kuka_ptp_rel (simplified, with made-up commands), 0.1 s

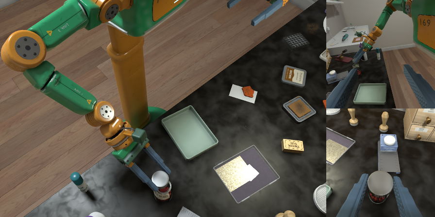R joints 169 80 146 114 -11 -16 -76, 398 -339 125, 74 7 -67, 10 -99 0, 43. L joints 34 56 -17 98 -41 90 -67, 304 103 328, -19 -95 -23, -98 20 -2, 80. Torso joints 853. Camera 567 -512 843, -36 40 -85, 74 67 0

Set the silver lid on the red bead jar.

R: PTP_REL {A1 0.12, A2 1.05, A3 0.30, A4 -0.34, A5 2.10, A6 -0.08, A7 -2.86}
R: GRIP(30.9)
